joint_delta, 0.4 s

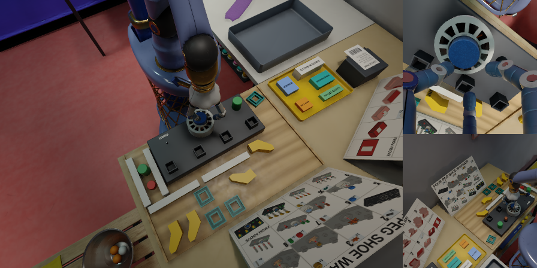R joints -22 5 -29 129 4 46 -104, 383 -29 164, 1 1 -100, -7 100 1, 46, tips 0 -31 147, 27 15 146, -27 15 147. Torso joints 519. Base. Camera 670 -166 726, -37 14 -92, 48 87 -6

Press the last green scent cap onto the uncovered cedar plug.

R626584427436564511492499t500500500i500501501m500500500 B500500500
